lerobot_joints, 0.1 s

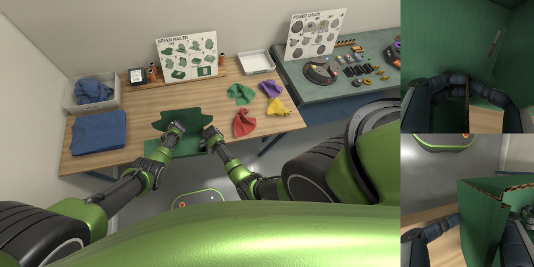R joints -14 -2 76 -19 -73 -68, 442 -116 808, 12 39 -91, -2 92 39, 5, tips 0 -17 128, 12 5 131, -12 5 129. L joints -26 22 40 -36 -85 -44, 506 93 797, 10 2 -100, -13 99 1, 0, tips 0 8 123, 12 -7 124, -12 -5 127. Torso joints 803. Base. Camera 89 -14 1787, 41 -9 -91, -21 -98 0
{"right_j1.pos": -14.0, "right_j2.pos": -2.0, "right_j3.pos": 76.1, "right_j4.pos": -18.9, "right_j5.pos": -72.9, "right_j6.pos": -67.9, "right_grip.pos": 4, "right_thumb_x.pos": 0.0, "right_thumb_y.pos": -16.8, "right_thumb_z.pos": 127.8, "right_index_x.pos": 11.5, "right_index_y.pos": 4.9, "right_index_z.pos": 130.8, "right_middle_x.pos": -11.5, "right_middle_y.pos": 4.7, "right_middle_z.pos": 129.3, "left_j1.pos": -26.0, "left_j2.pos": 22.1, "left_j3.pos": 40.0, "left_j4.pos": -35.9, "left_j5.pos": -84.6, "left_j6.pos": -43.9, "left_grip.pos": 0, "left_thumb_x.pos": 0.0, "left_thumb_y.pos": 8.2, "left_thumb_z.pos": 123.2, "left_index_x.pos": 11.5, "left_index_y.pos": -7.4, "left_index_z.pos": 124.2, "left_middle_x.pos": -11.5, "left_middle_y.pos": -5.1, "left_middle_z.pos": 126.5, "t1.pos": 803.3, "forward.pos": 0.0, "left.pos": 0.0, "turn_left.pos": 0.0}

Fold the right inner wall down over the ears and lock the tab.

{"right_j1.pos": -17.8, "right_j2.pos": -0.6, "right_j3.pos": 74.7, "right_j4.pos": -24.0, "right_j5.pos": -76.8, "right_j6.pos": -62.7, "right_grip.pos": 0, "right_thumb_x.pos": 0.0, "right_thumb_y.pos": -5.8, "right_thumb_z.pos": 122.8, "right_index_x.pos": 11.5, "right_index_y.pos": -9.0, "right_index_z.pos": 119.9, "right_middle_x.pos": -11.5, "right_middle_y.pos": -4.8, "right_middle_z.pos": 122.2, "left_j1.pos": -26.3, "left_j2.pos": 23.0, "left_j3.pos": 35.7, "left_j4.pos": -36.3, "left_j5.pos": -82.4, "left_j6.pos": -41.7, "left_grip.pos": 0, "left_thumb_x.pos": 0.0, "left_thumb_y.pos": 0.0, "left_thumb_z.pos": 120.3, "left_index_x.pos": 11.5, "left_index_y.pos": -1.2, "left_index_z.pos": 124.4, "left_middle_x.pos": -11.5, "left_middle_y.pos": -0.7, "left_middle_z.pos": 124.5, "t1.pos": 802.1, "forward.pos": 0.1, "left.pos": -0.1, "turn_left.pos": 0.0}
